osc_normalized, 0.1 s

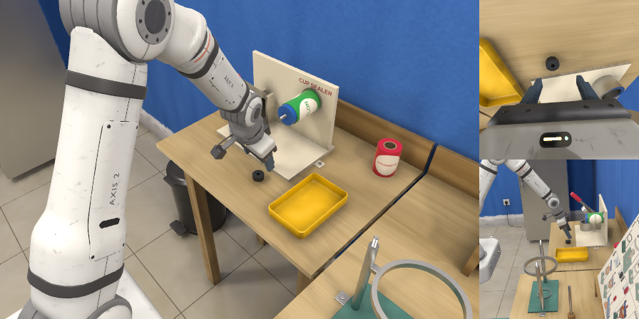R 574 198 69, 34 16 -93, -2 99 16, 69. Base. Camera 101 -325 697, 46 59 -67, 75 -66 -6

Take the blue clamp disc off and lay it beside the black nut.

[0.020, 0.003, 0.051, 0.031, -0.185, -0.011, -0.25, 0.000, 0.000, 0.000]
